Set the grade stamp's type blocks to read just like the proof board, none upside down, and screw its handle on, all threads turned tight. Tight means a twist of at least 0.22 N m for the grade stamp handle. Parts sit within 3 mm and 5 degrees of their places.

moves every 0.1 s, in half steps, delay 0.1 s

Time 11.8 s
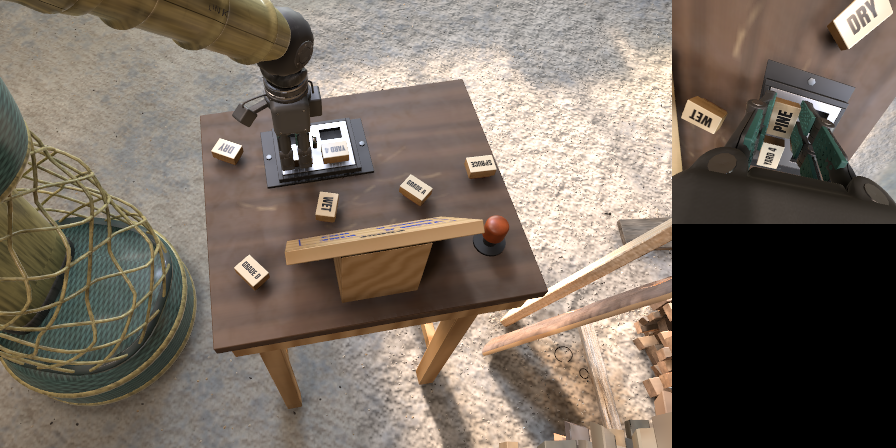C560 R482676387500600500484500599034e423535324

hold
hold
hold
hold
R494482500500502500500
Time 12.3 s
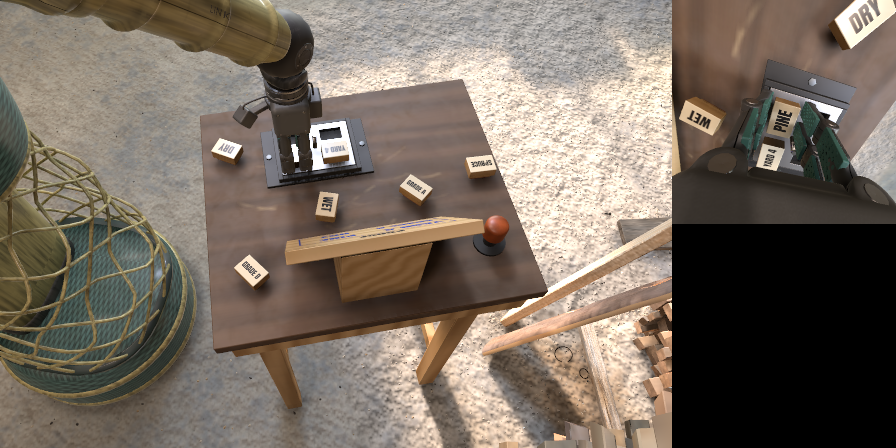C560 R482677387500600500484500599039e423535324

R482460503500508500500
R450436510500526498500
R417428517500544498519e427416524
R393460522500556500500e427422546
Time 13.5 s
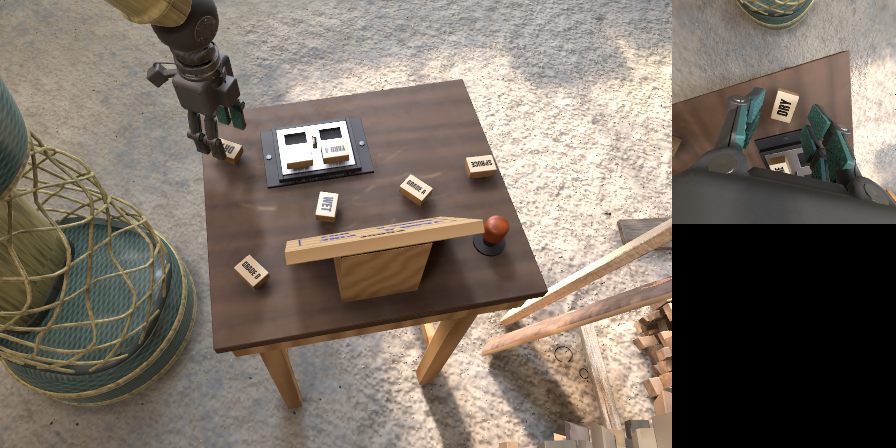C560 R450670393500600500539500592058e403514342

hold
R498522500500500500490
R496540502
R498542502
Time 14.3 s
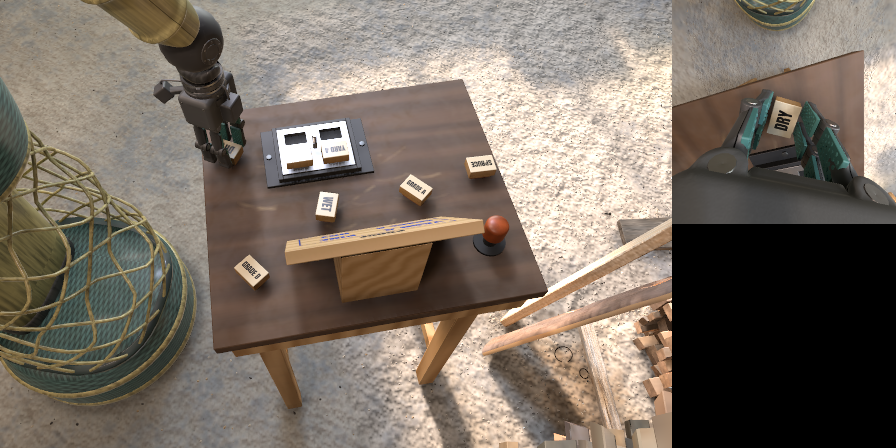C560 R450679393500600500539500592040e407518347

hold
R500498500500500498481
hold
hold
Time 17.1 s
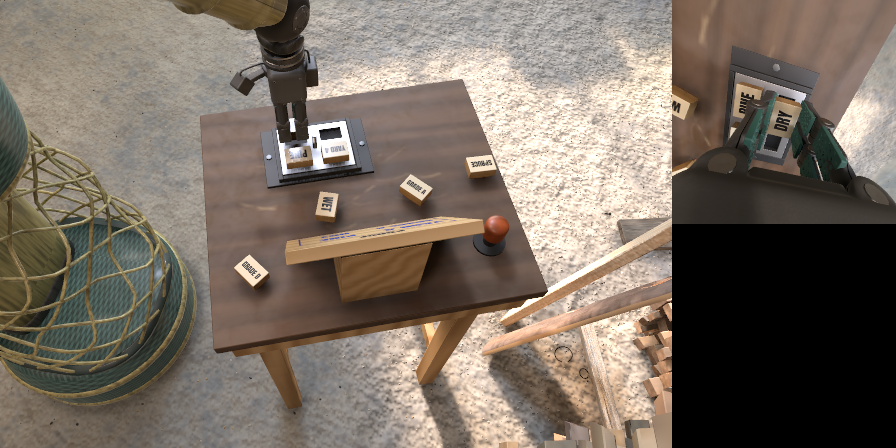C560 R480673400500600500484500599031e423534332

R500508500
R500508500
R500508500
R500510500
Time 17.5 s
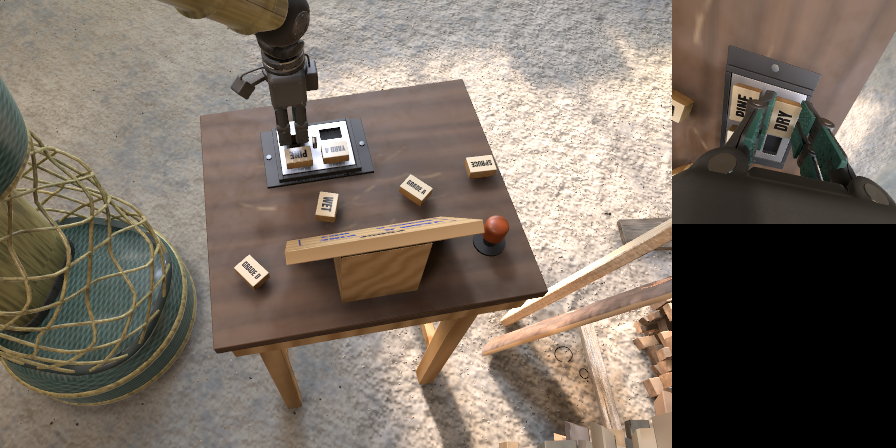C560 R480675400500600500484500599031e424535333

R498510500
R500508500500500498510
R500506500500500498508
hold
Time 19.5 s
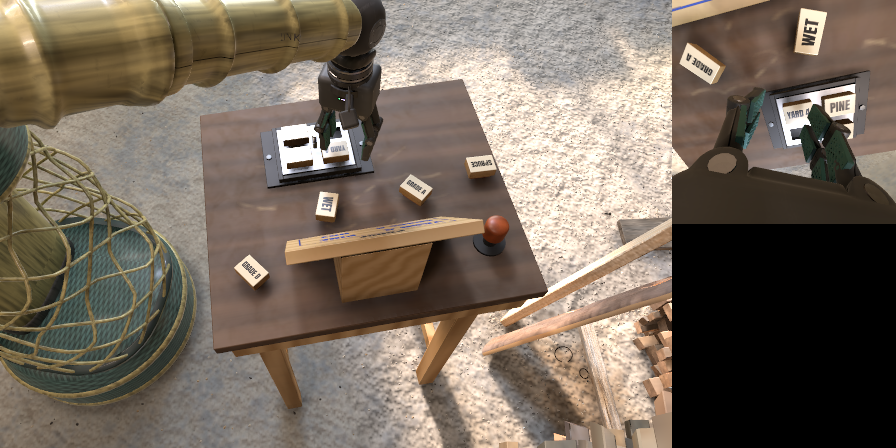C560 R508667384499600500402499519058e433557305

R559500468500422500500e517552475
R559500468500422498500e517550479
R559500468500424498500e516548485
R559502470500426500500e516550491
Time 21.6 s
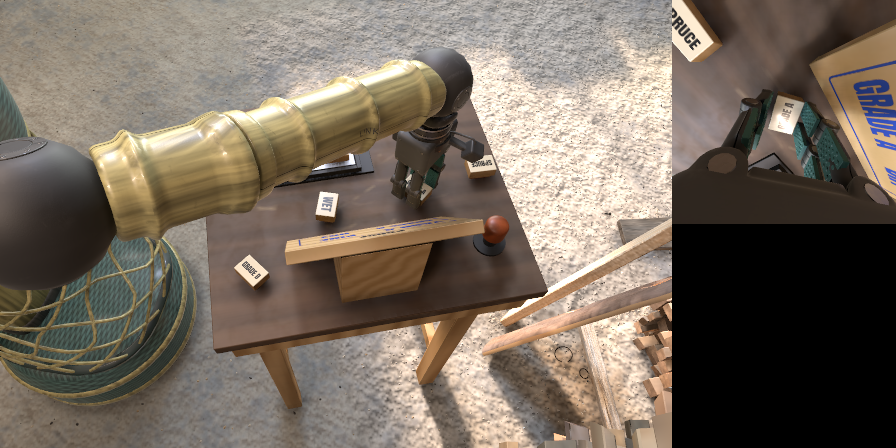C560 R532680371500600500435500424040e442584301

R498500500500500500481
hold
hold
hold
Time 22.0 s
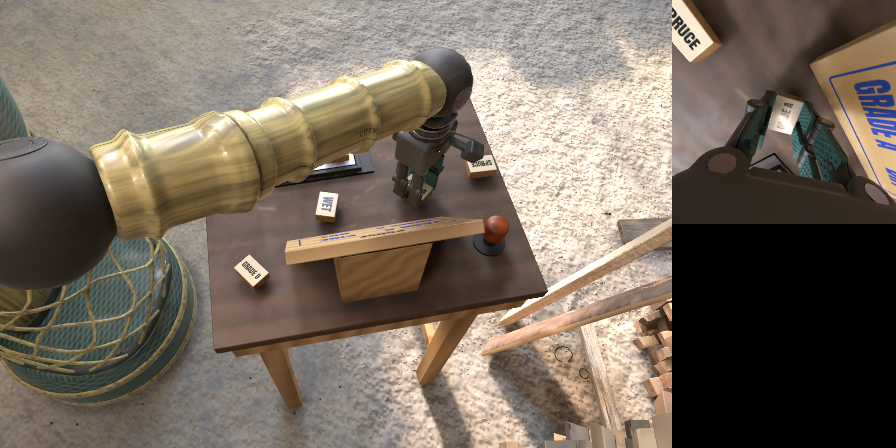C560 R532680371500600500435500424031e442584301

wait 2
R492482508500514498500
R484462515500530498500
R473438525500548500500e486448504
R463432533500566500500e484440509
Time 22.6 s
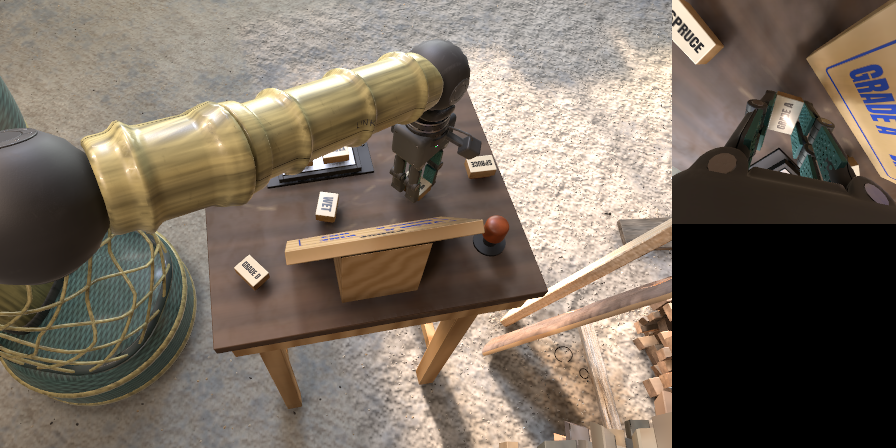C560 R530674373501600500424501435031e440577302

R459452537500574500500e485440517
R457480535500576500500e489452520
R459496535500578502500e491460524
R459498537500576502500e491462528
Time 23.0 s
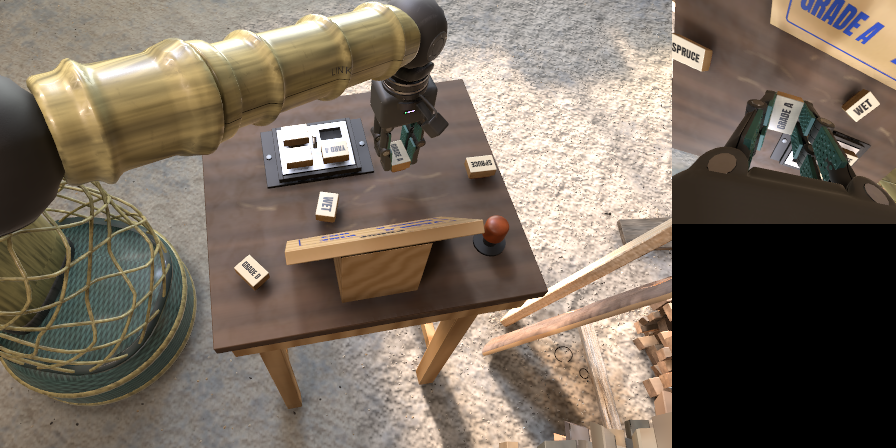C560 R521666381501600500401501486031e437565306

R457500537500576500500e489458530
R457498537500578498500e487456532
R459498535500578500500
R459500535500578500500
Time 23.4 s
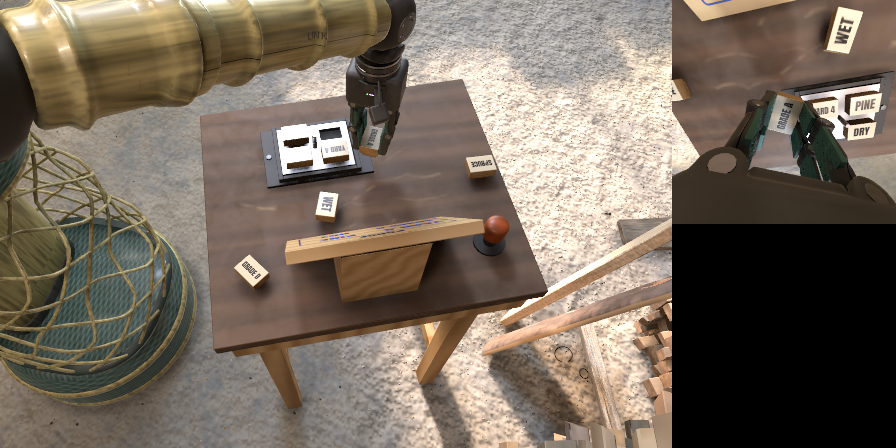C560 R512666389501600500410501543031e434556313

R459500537500578500500
R459500535500576500500e484458547
R459508535500576500500e484464547
R461518533500572500500
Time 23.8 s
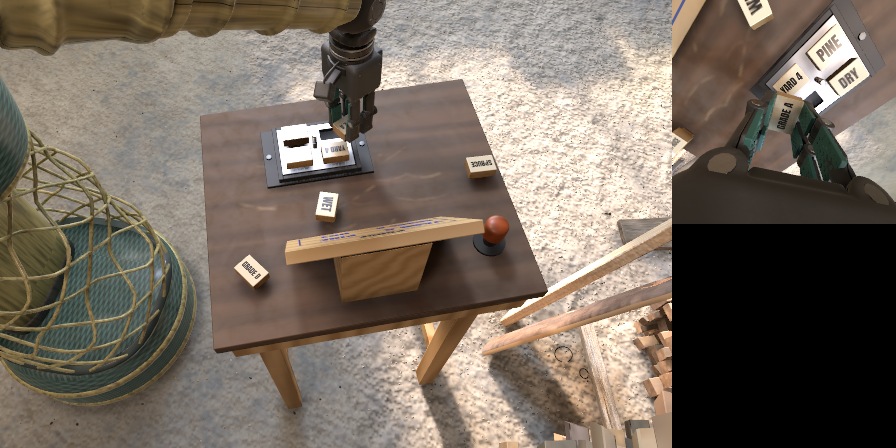C560 R503666397500600500448500586031e431546324

R471526527500556500500
R479530519500538500500
R490520508500520500500
hold
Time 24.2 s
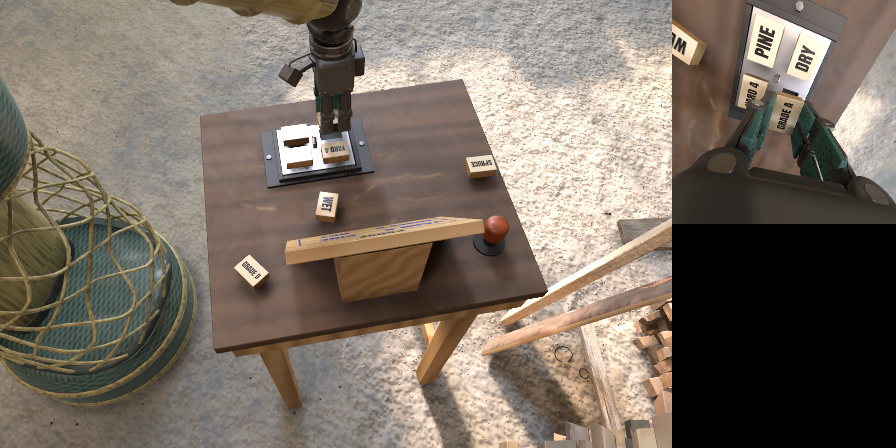C560 R497672402500600499484501599031e429543333

hold
hold
hold
R500504500
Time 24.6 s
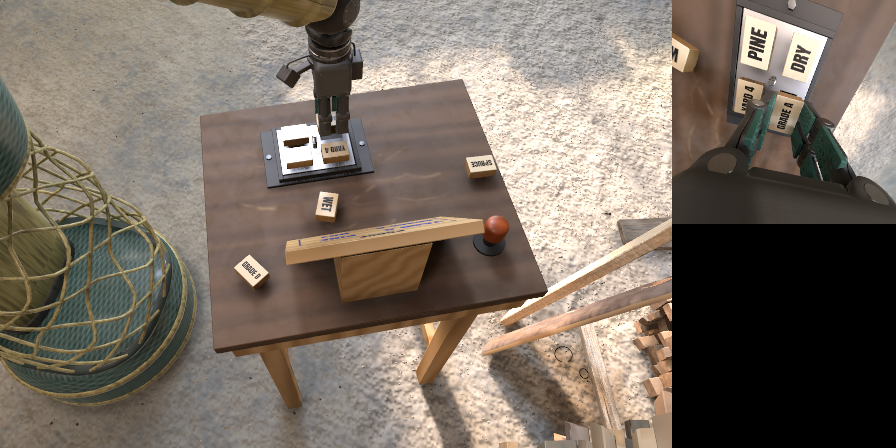C560 R497672402500600500485500599031e429543333

R500508500502498500500
R500510502
R500510500
R500508500
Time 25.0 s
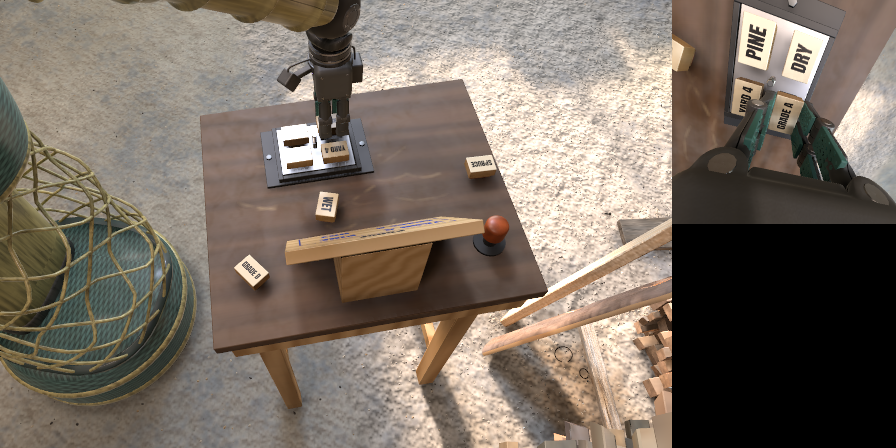C560 R497674402500600500484500599031e430545332

R498508500
R500508500
R500510500
R500510500
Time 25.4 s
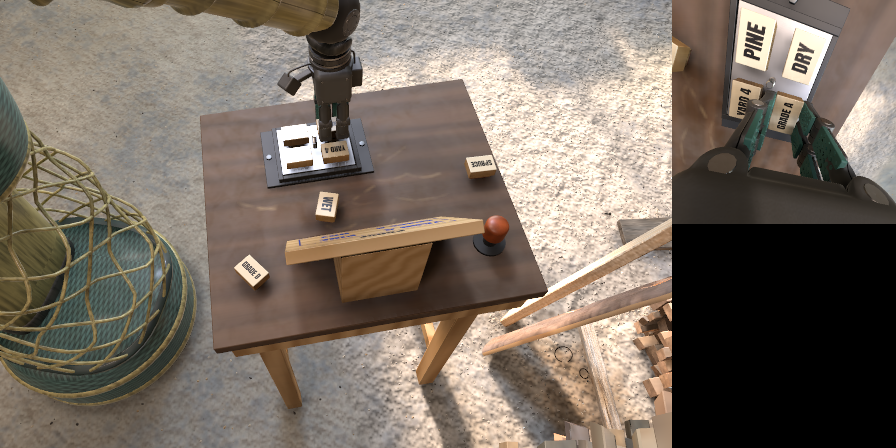C560 R497676402500600501484499599031e431546333

R498510500500500500510e504506500
R498506500500500500508e504506498
R500502500e502502500
hold
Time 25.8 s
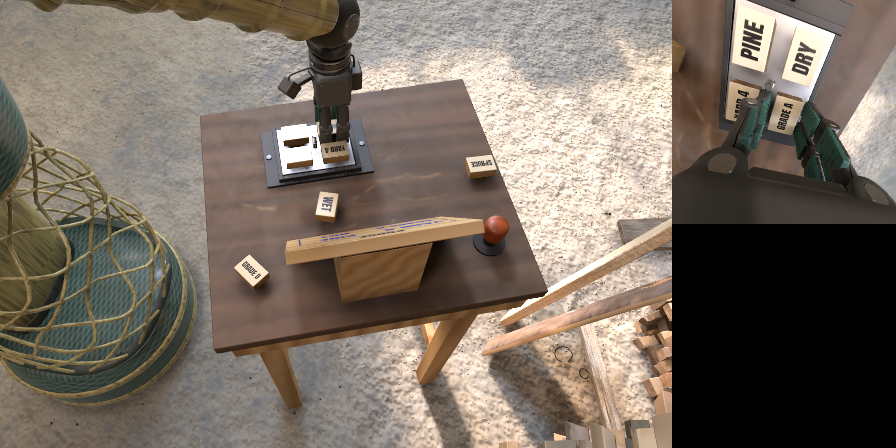C560 R497678402500600501484499599039e431546333

hold
hold
R500482500
R502460500498498500500
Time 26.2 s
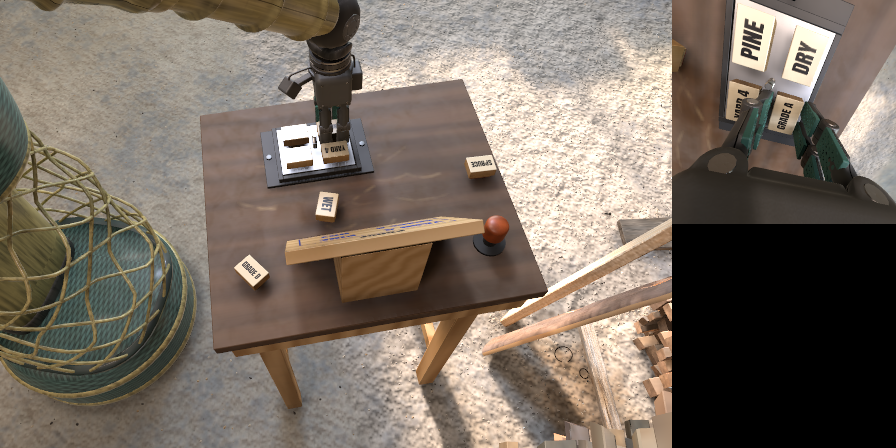C560 R497676402500600500484499599039e431546333

R518440501498486500500e491488482
R540432503500470500519e501504472
R572450496500450500500e519536471
R596476491500430500500
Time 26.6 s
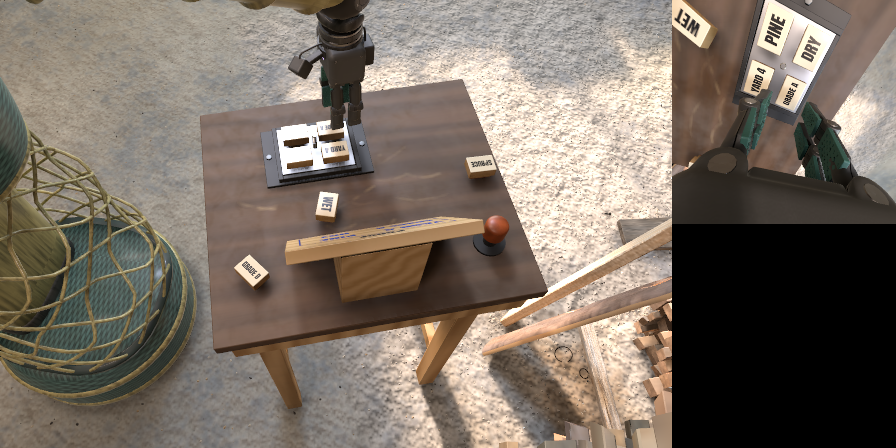C560 R506663402500600500462500593059e431547328

R602494487500420502500
R599500481500420500500
R593500473500418500500
R587500465500418500500e530576489
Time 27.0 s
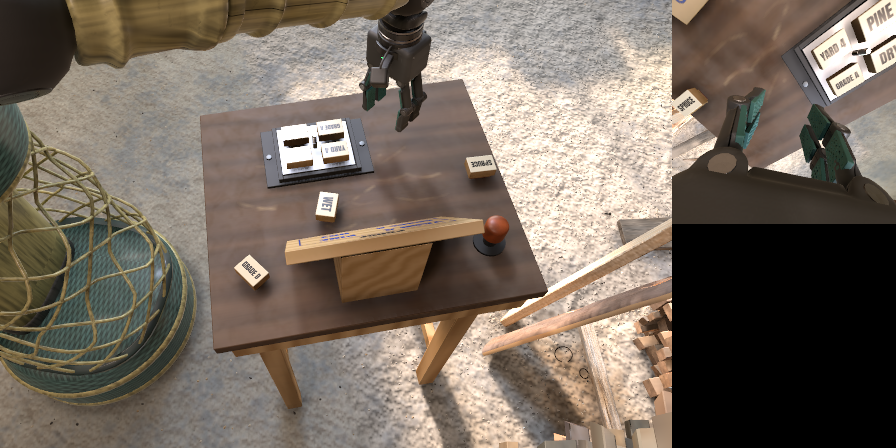C560 R527662398499600500416500555058e440564326

R581502459500418500500e526572487
R576504451500418498500
R568502446502420498500
R562500440500418500500
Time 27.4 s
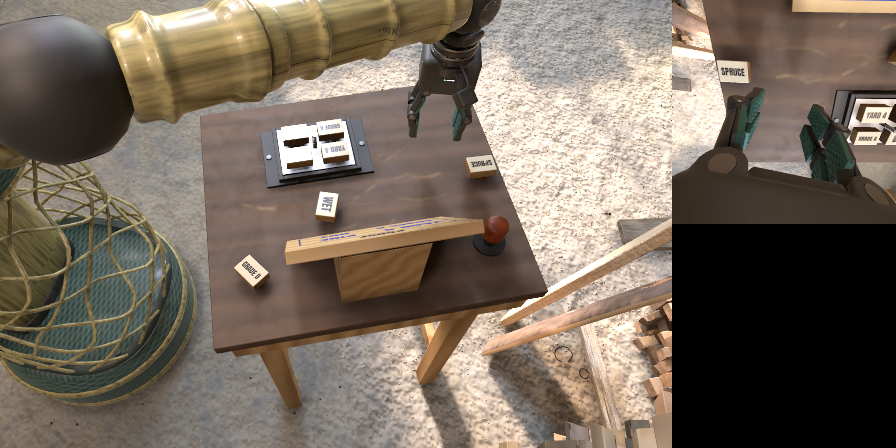C560 R544663387500600500400500497058e445578324

R558500430500418500500
R552500426500420498500e509544482
R545500418500420498500
R539500411500420500500
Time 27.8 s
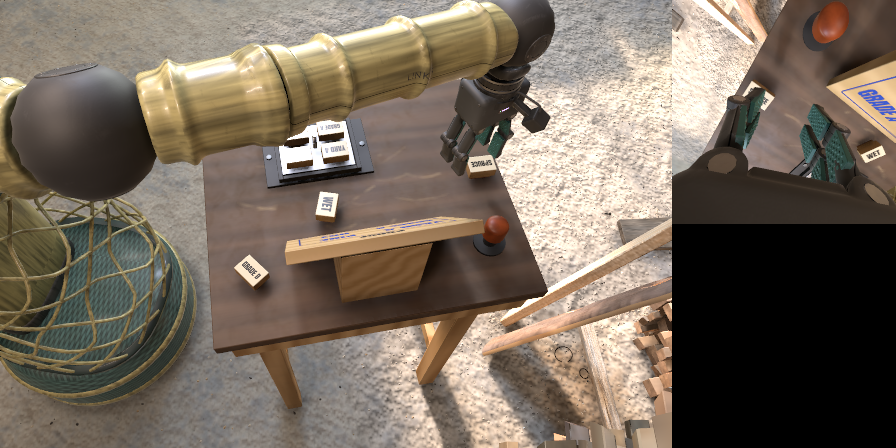C560 R555663371500600500420500439058e447588321

R533500405500420500500
R527500407500424498500
R518500423500440498500
R510498446498460500500
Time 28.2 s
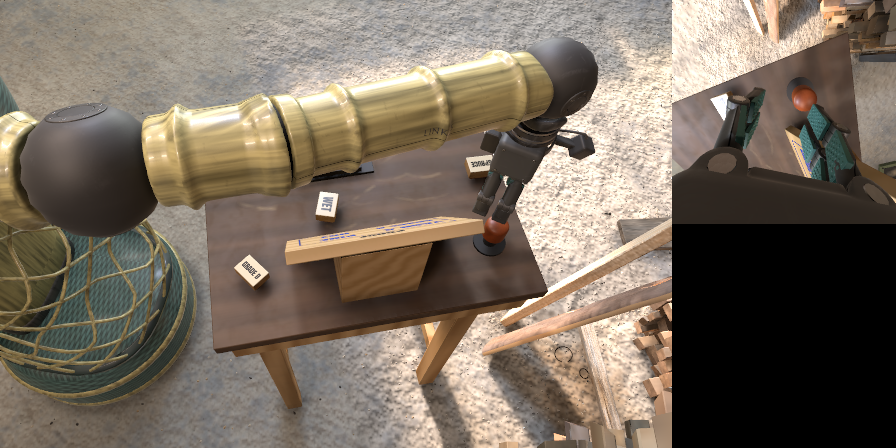C560 R561663351500600501463501407058e447592315

R503500476498480500500e500510488
R502500494
hold
hold
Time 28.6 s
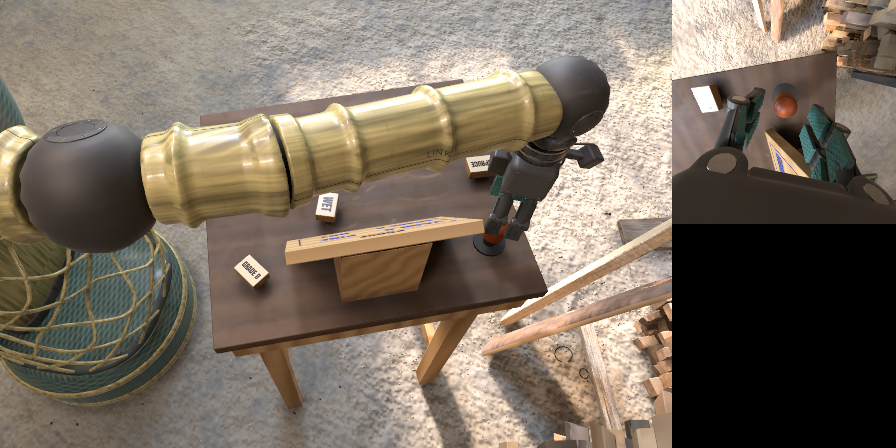C560 R562663348500600500471500404058e447594314

R500522500500500500496
R502546498500500500494
R502562498
R500560500500500500491
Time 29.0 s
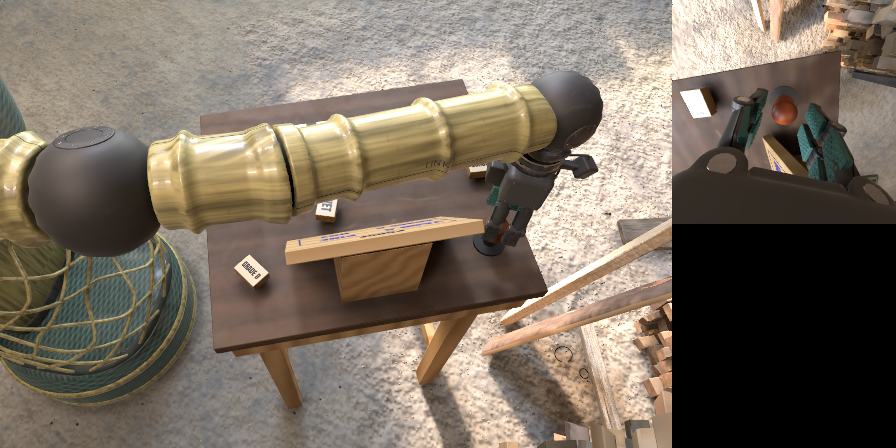C560 R562671347500600500471500404052e447598314

R498542502
R500518500
hold
hold
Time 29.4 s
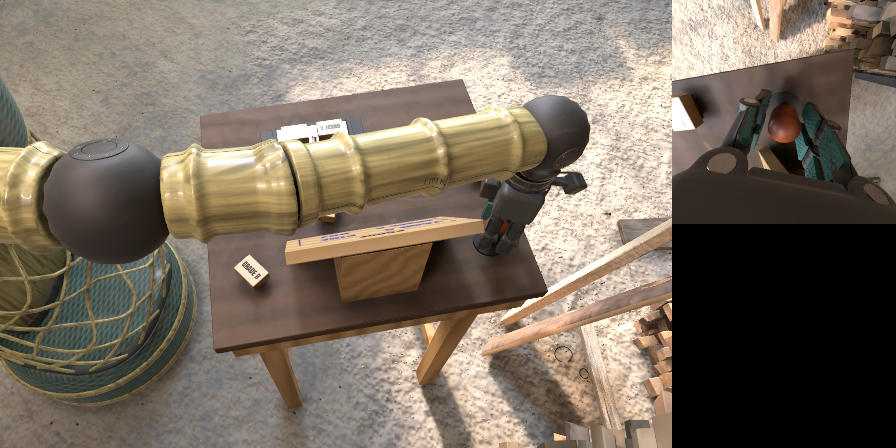C560 R562677347500600500471500404043e448601314

R500500500500500500478
hold
hold
hold
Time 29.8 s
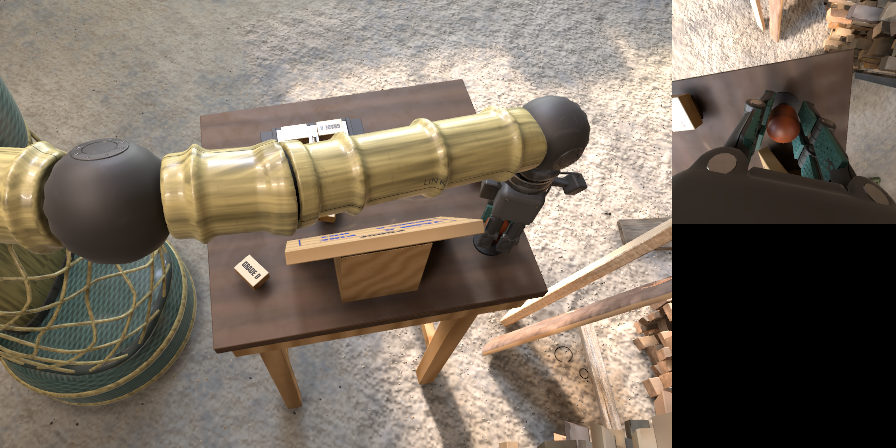C560 R562677347500600500471500404033e448601314

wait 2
R498482502
R496460504500498500500
R489432518500492498500e494458488
R475418539500482500500e487448484
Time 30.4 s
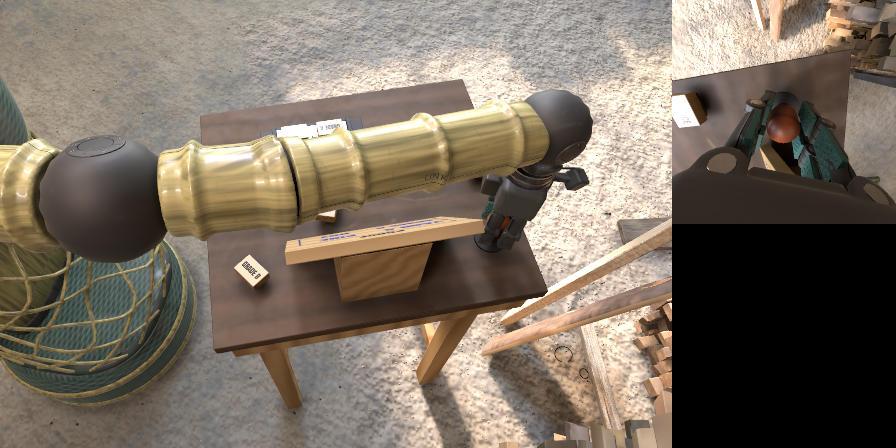C560 R561672348500600500473500404033e447595313

R452436568500468500500e487442480
R435464588500456502500e485448480
R423486595500452502500e487460480
R417494589500452502500e487468478
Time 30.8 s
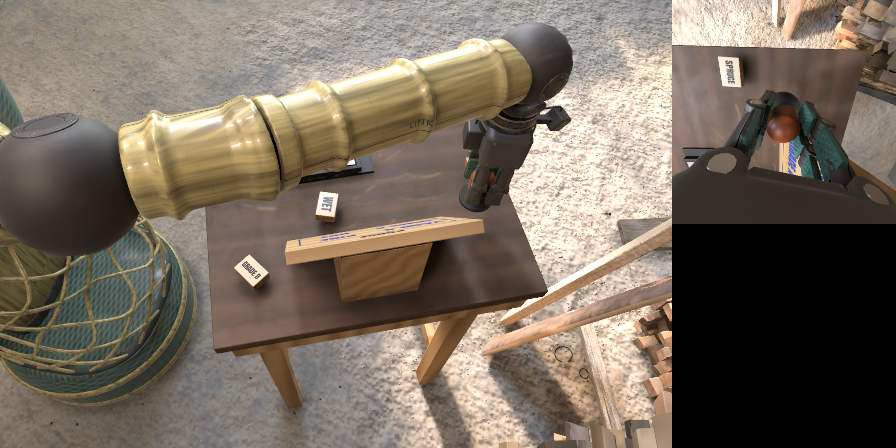C560 R550660364501600500499500400033e444584309

R411500581500450502500e487472476
R408500573502450502500e487472476
R402502565502450502500e487474474
R396502559500450502500e487478474
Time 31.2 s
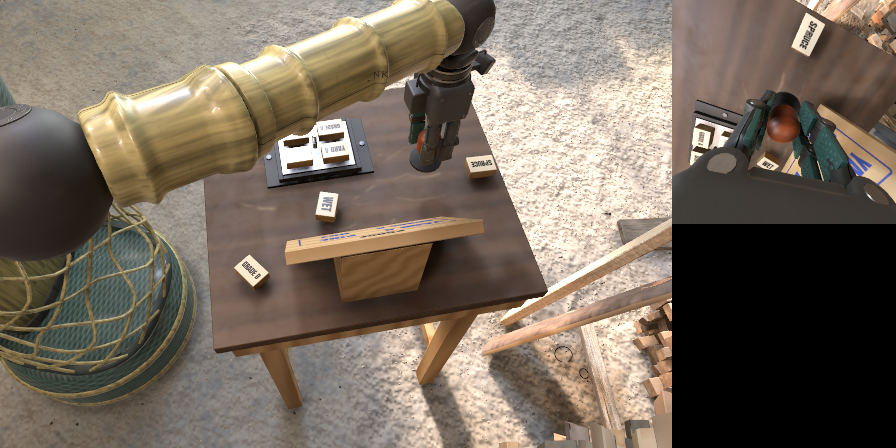C560 R531660381501600500535499406033e441577303

R392500550500450502500e485478470
R389500542500450504500e485482468
R383502536500450504500e483482467
R385506528500452502500e485486468
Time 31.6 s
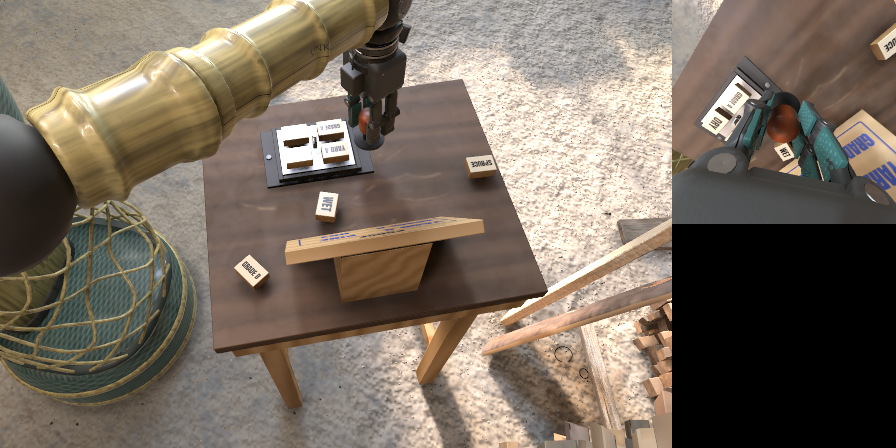C560 R507660391501600500567499426033e437572297

R407514517500462502500e489496474
R440518508500476504500e495504482
R470514505500488504500
hold
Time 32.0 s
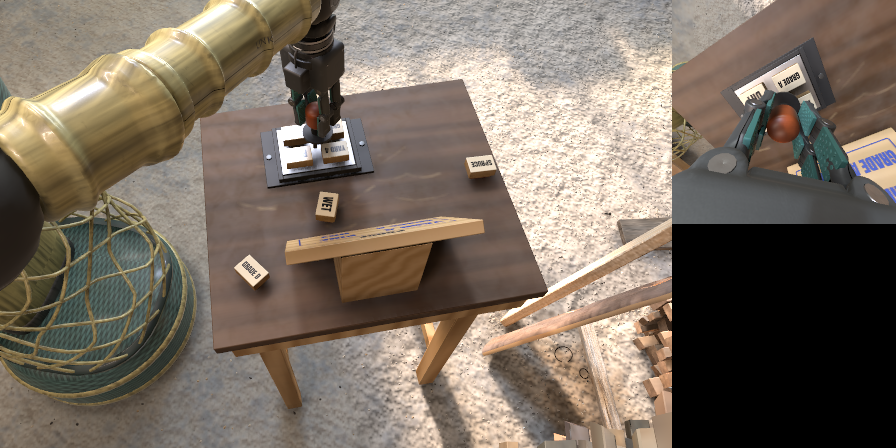C560 R490663394500600500583499445033e436572293

hold
hold
hold
R502502502
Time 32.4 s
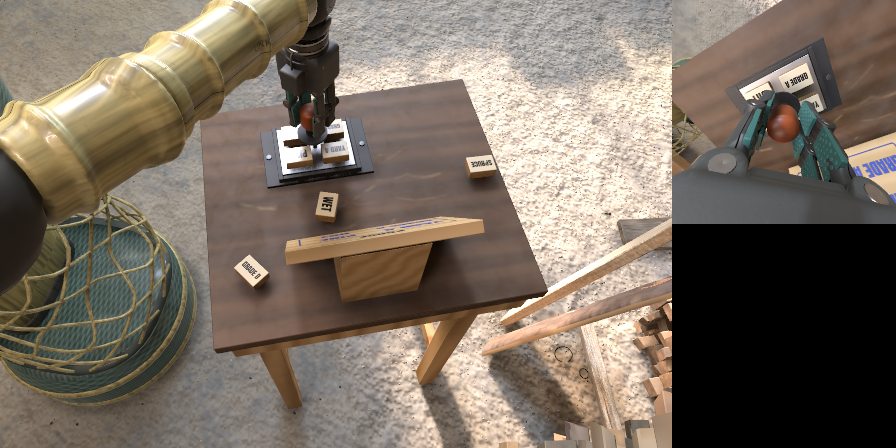C560 R490663395500600500584500445033e436572293

R502504504
R502506504
R500508502
R500510500
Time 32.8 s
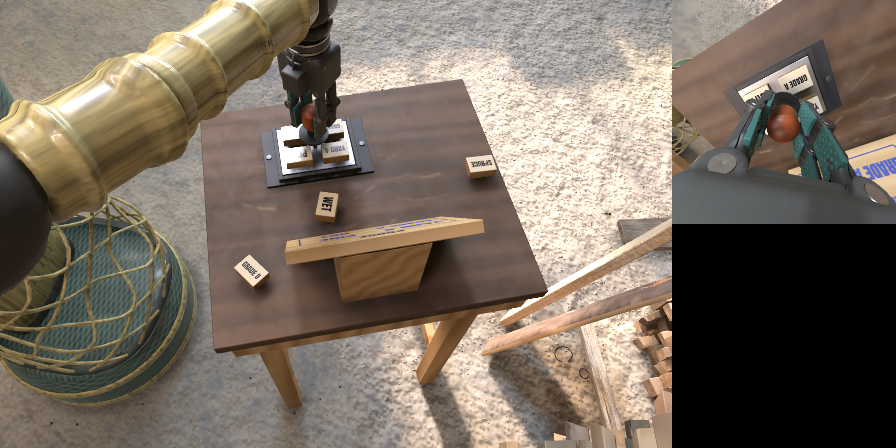C560 R490664395500600500584500445033e436572293

R500510500
R500514500
R500518500
R500500500
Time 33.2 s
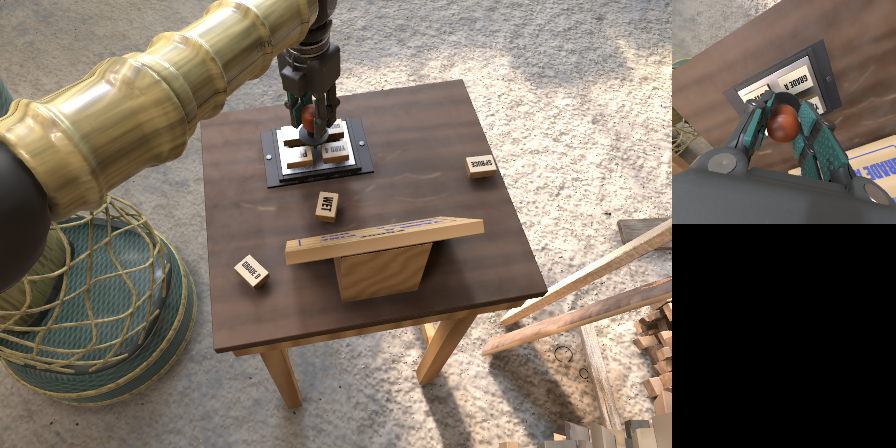C560 R490664395500600499584499445033e436572294

hold
hold
hold
hold
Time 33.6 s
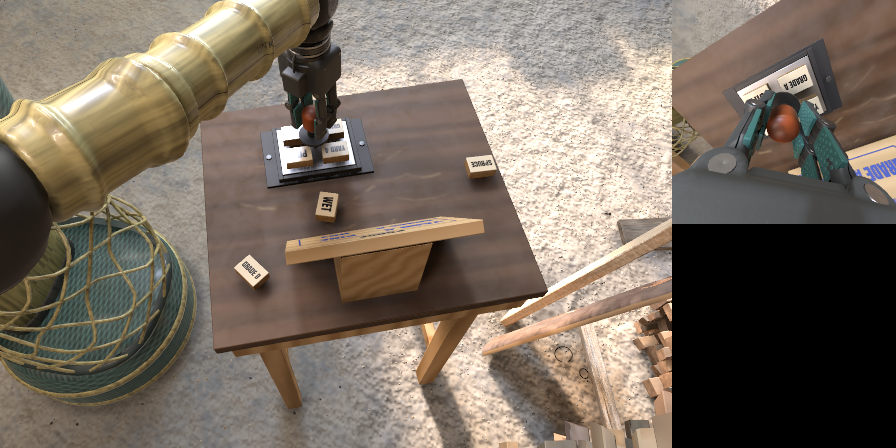C560 R490664395500600500584500445033e436572294

hold
R500498502502500500500
R500494502
hold
R500502500
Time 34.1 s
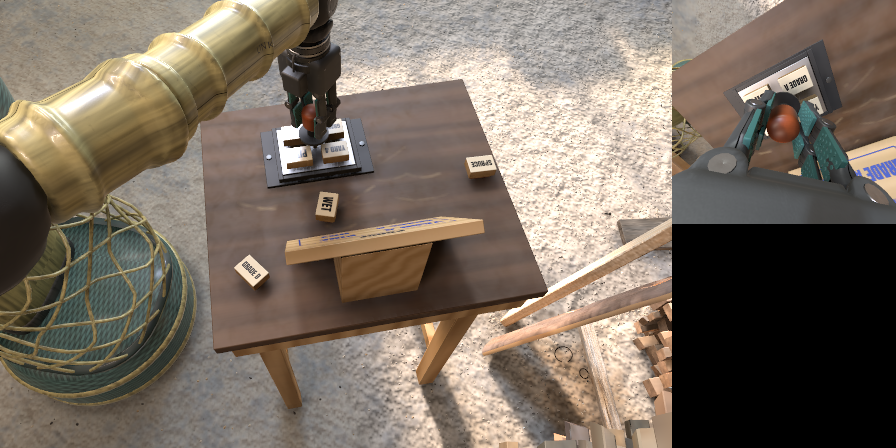C560 R490664395500600501584500445033e436572293

R500508500
R500510500
R500512500
R500516500
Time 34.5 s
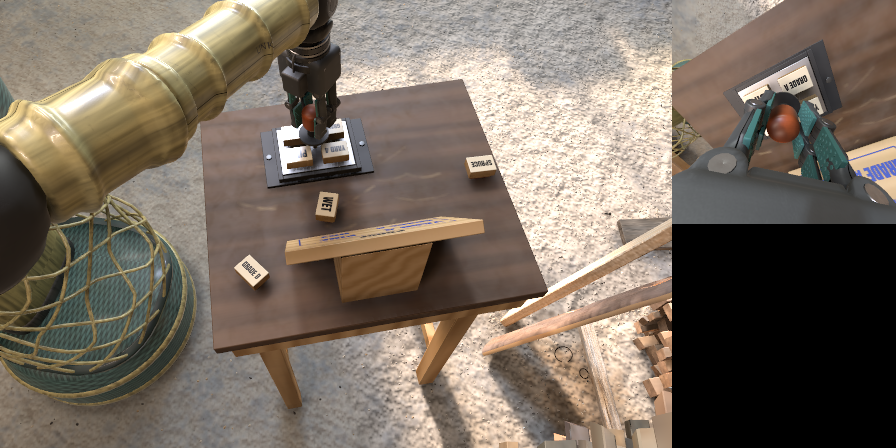C560 R490664395500600500584500445033e436572293

R502500500
hold
R500500500
hold
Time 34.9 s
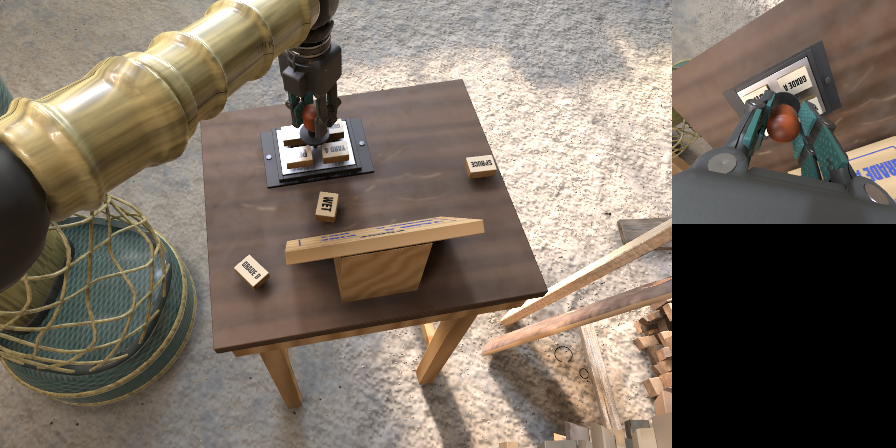C560 R490664395500600501584500445033e436572293

hold
hold
hold
R500498500
R500494500
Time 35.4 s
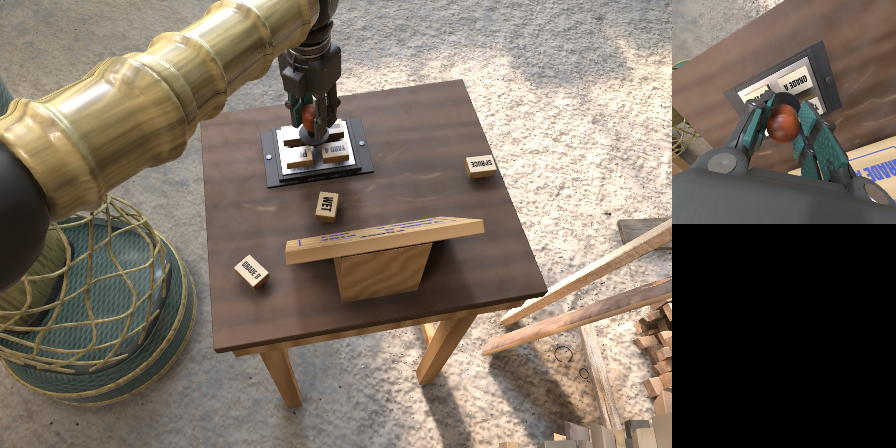C560 R490664395500600501584500445033e436572293

R500496500
R500504500
R500510500
R500510500
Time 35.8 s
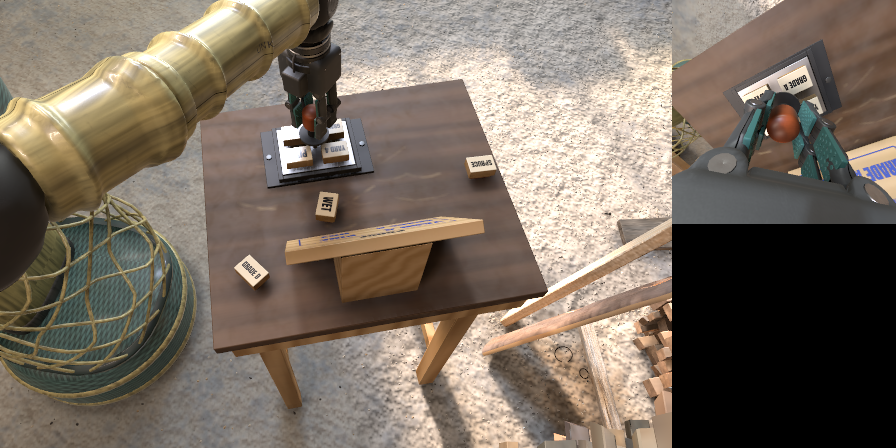C560 R490665395500600500584500445033e436572294

R500510502
R500510502
hold
R500500500
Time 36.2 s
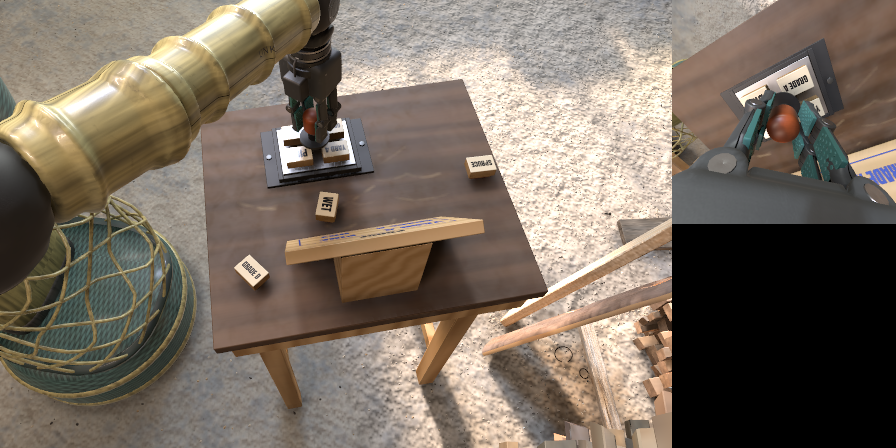C560 R490667395500600500584500445033e436572294

hold
hold
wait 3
R498498502500508500500
R498498502500544500500
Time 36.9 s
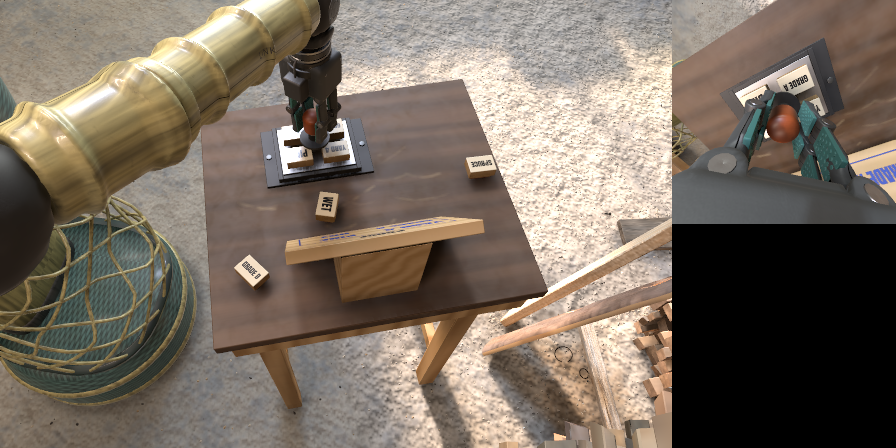C560 R490667395500600500582500443033e436572294

R498498502500582500500e495470516
R498498502498600500500e495470518
R498498502500604500500
R498500502500604498500e493466520
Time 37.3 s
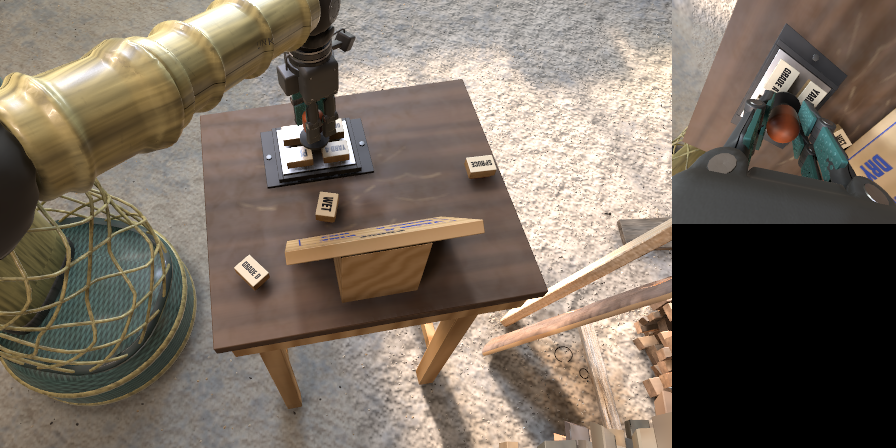C560 R490667395500600500528500404033e435565297

R496500504500606498500
R496500504500608500500e491462526
R496500504500610500500
R498500506502610498500e489460530
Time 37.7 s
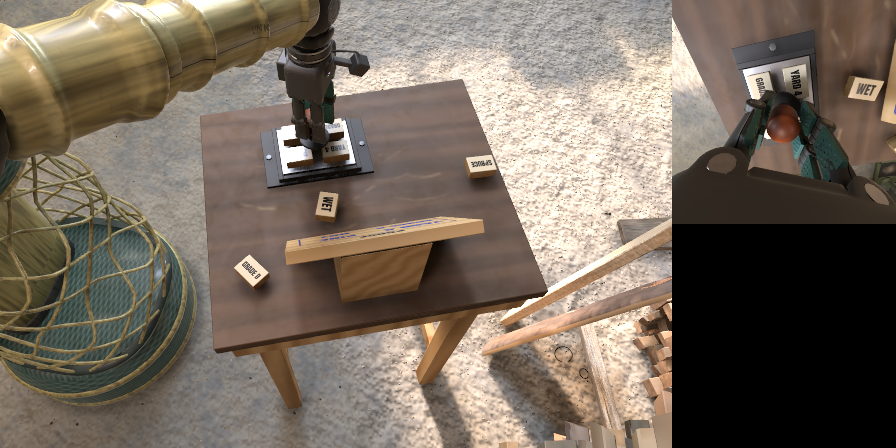C560 R490666394500600499450499414033e433557303

R498500506502608498500
R498502506502608498500
R498502506502612498500e483456541
R500502506500614498500
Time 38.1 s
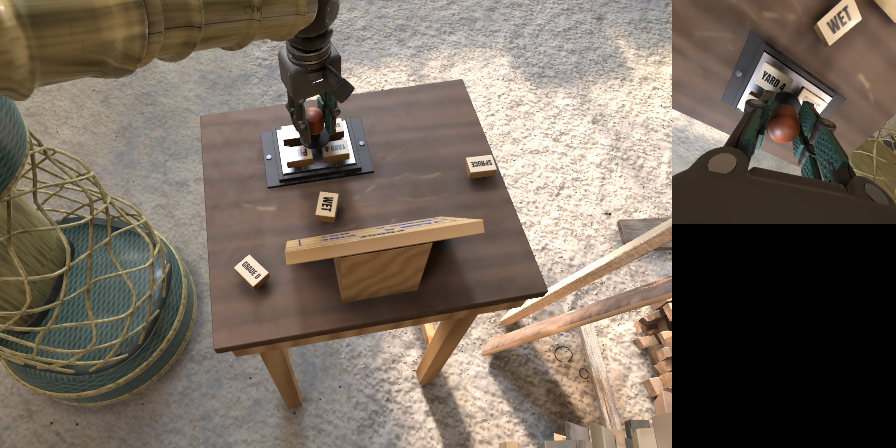C560 R490666394500600500403500478033e429547310

R502502506500616498500e482456553
R502502506500618498500
R502502504500620500500
R502502504500620500500e476458569
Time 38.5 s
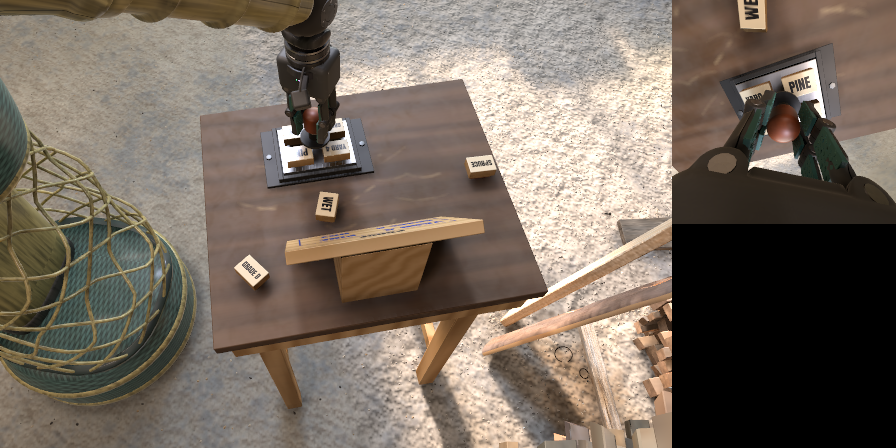C560 R490666395500600500421500561033e425537323

R502502504500620498500
R502502504500620498500
R504502504498622498500e471464583
R504500502498620498500
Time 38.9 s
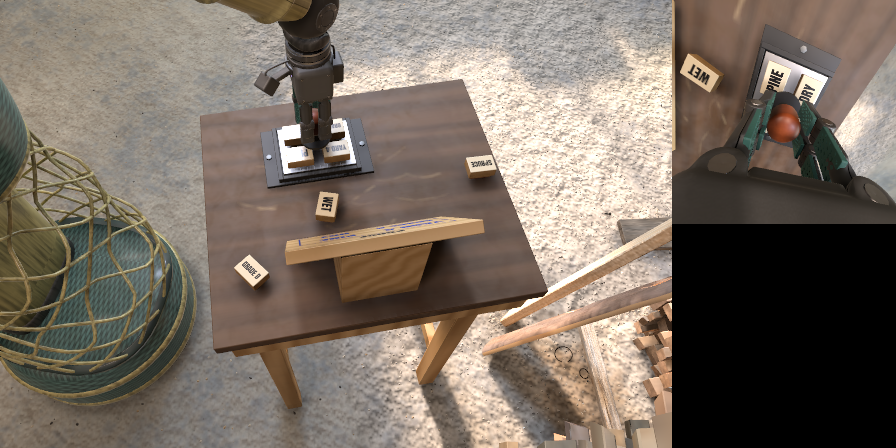C560 R490667395499600501498499600033e419530338

R504500500498620498500
R504500500496620498500e467478595
R504500500496614498500e478488567
R502500500498600498500e491496530
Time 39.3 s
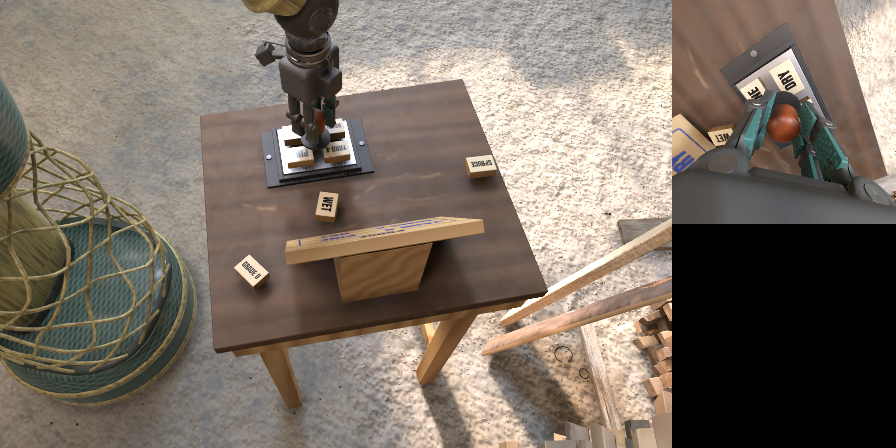C560 R490667395500600500576500565033e413525354

R502500498498592500500e498500510
R502500498500592500500e500502504
R500500500500592500500e500500502
R500500500500592500500e500500502
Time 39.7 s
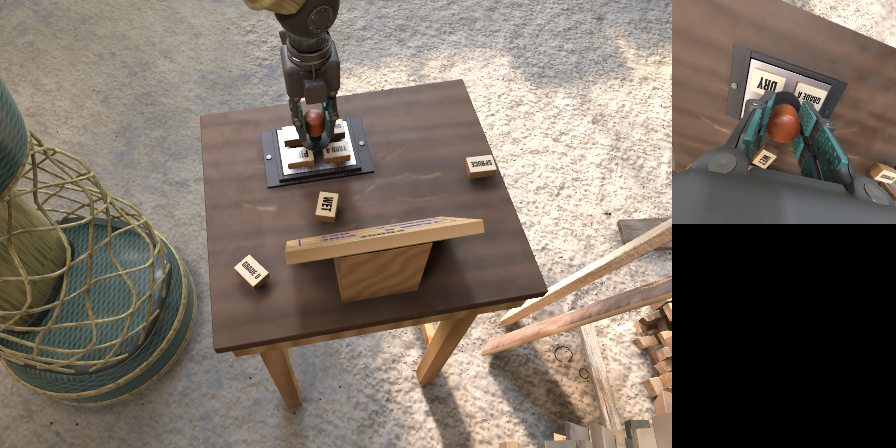C560 R490667395500600500600500501033e413525356

R500500500500590500500e500500502
R500500500500590500500e500500502
R498500500500588500500e500500498
R498500500500582500511e502502494
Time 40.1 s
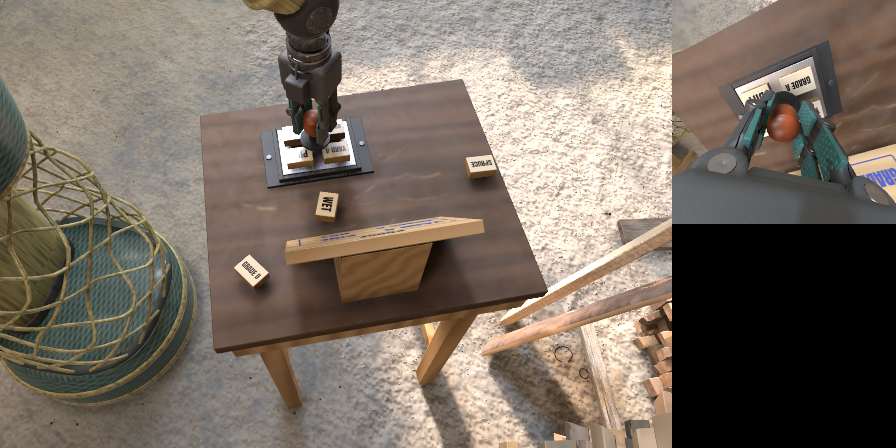C560 R490667395500600500579500438033e413525357

R498500500500552500500e502502492
R500498500500520500500
hold
hold
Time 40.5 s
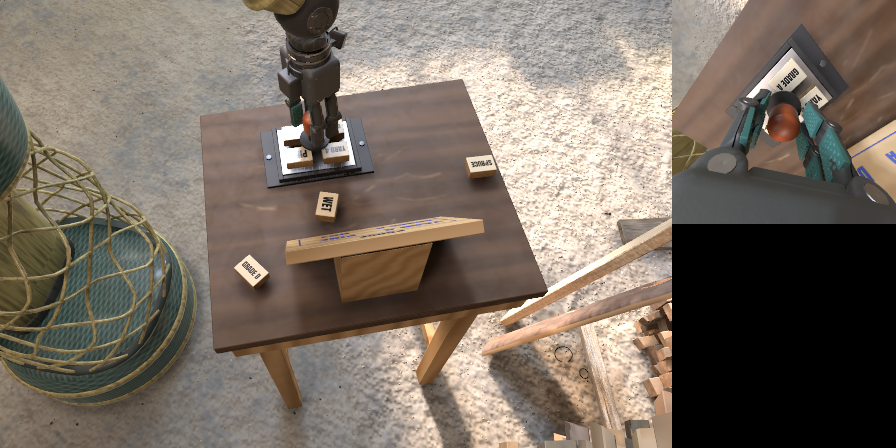C560 R490667395500600500562500421044e413525356

hold
R500502500500450500500
R500502502500400502500e528516427
R500500500500382502500
R500500498500382502500e531526413
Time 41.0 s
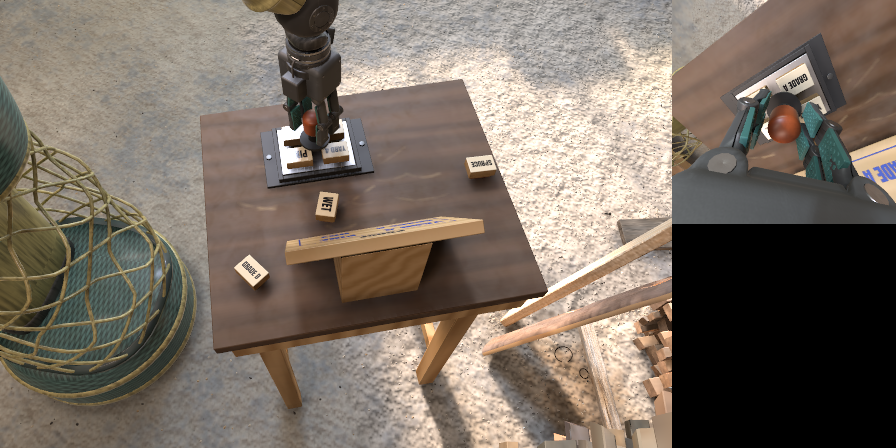C560 R490667395500600500591500459044e417528344

R498500502500382500500
R500500502500382500500e529536419
R500500500500382502500
R500500500500382502500e528546425
